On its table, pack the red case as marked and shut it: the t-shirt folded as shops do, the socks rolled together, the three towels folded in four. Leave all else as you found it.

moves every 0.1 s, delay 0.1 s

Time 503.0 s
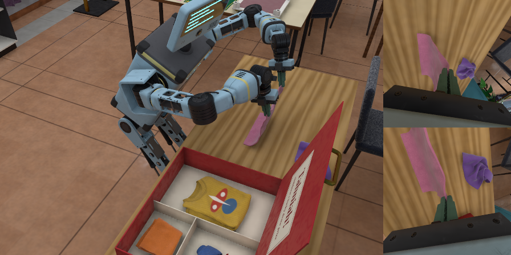C542 R585759553528596498586474456003e509711505 L610759604511592463584471453003e581711699

R515515492 L515515493
R515516492 L515517492e504504489
R514518492 L515517492
R514518493 L514517493
R514518493e507508505 L513518493
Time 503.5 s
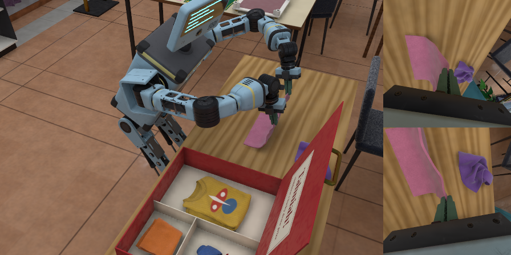C542 R593768549528596498586474456003e513716507 L618768600511592463584472453003e584714692

R514517493e506506505 L513518493
R513517493 L514518493
R513518493 L514519493
R514518493 L513517492
R513519493 L513518493
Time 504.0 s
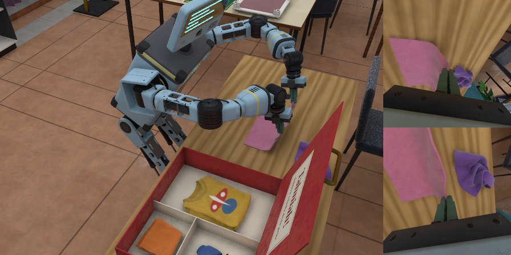C542 R601778545528596498586474456003e516721510 L626778597511592463584472453003e587720686

R513518494 L513519494
R513517494 L513518494
R510514494 L510514495
R506510496 L506509496
R503505498 L502504498
